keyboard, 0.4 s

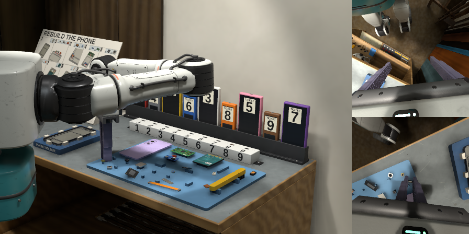R -190 618 1549, 0 100 0, -34 0 94, 15. L -620 459 1490, 0 100 0, -100 0 -3, 128. Camera 639, 0 31 95, 100 -1 0

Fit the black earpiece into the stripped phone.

R> a3 r21 w6 q1 x2
